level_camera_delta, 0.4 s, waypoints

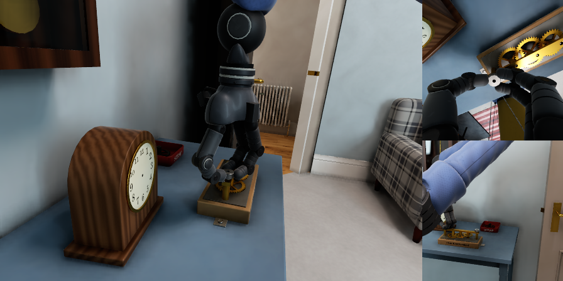R 44 218 433, -1 100 0, 73 0 68, 11, tips 0 -18 158, 15 15 160, -15 16 159. Base. Camera 299, 2 32 95, 100 -7 0

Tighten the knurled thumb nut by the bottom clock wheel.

R500500501500590500489t500504498i500496498m500496498 B500500500
